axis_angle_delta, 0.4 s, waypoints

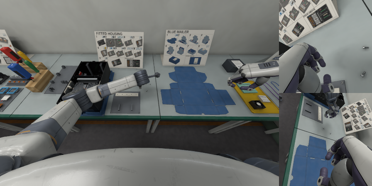R 390 -431 276, 0 0 -100, 41 91 0, 9, tips 17 30 107, 18 64 108, 6 44 74, -10 40 66, -21 39 60. L 584 8 66, 4 1 -100, -95 -30 -4, 9, tips 18 -30 107, 18 -64 108, 7 -43 74, -10 -40 66, -22 -39 59. Base. Head 0 54. Camera 123 0 610, 58 0 -81, 0 -100 0

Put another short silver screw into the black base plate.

right position: 0.0 0.0 0.0; gripper: 0.9; thumb: 0.0 0.0 0.0; index: 0.0 0.0 0.0; middle: 0.0 0.0 0.0; ring: 0.0 0.0 0.0; little: 0.0 0.0 0.0
left position: -1.3 -5.1 -2.5; rotation: -0.41 -0.07 0.91 27.6; gripper: 1.0; thumb: 0.0 0.0 0.0; index: 0.0 0.0 0.0; middle: 0.0 0.0 0.0; ring: 0.0 0.0 0.0; little: 0.0 0.0 0.0
head: 0.0 -0.1
